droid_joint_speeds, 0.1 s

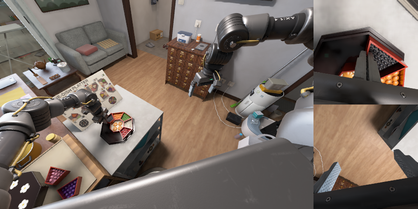R joints 121 49 -119 120 -76 15 158, 454 -343 364, 0 0 -100, 0 100 0, 110. L joints 74 21 -113 57 -58 2 13, 594 271 52, 0 0 -100, 89 -46 0, 2. Torso joints 822. Base. Head -14 52. Camera 123 -18 771, 59 -15 -79, -24 -97 0

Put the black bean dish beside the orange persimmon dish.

[0.00, 0.00, 0.00, 0.00, 0.00, 0.00, 0.01, 0.00, -0.06, -0.03, -0.01, -0.09, 0.05, 0.01, -0.04, 1.00, 0.000, 0.000, 0.000, 0.00, 0.00, 0.00]
